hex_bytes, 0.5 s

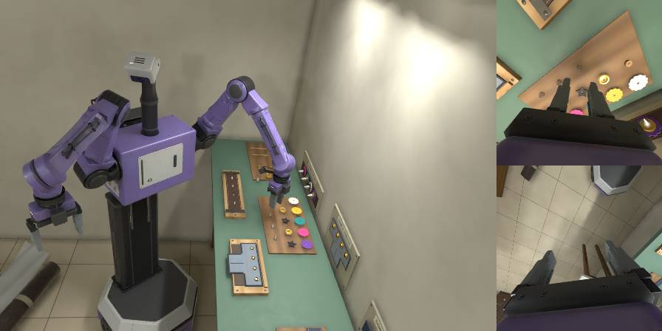R -413 763 720, 0 100 0, 72 0 69, 94. L 244 1003 1249, 1 100 -1, 66 0 75, 35. Base. Camera 1099, 7 55 83, 99 -12 0

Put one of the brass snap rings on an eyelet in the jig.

800800800800800800000B2CD0B80C82280F494A12800800800
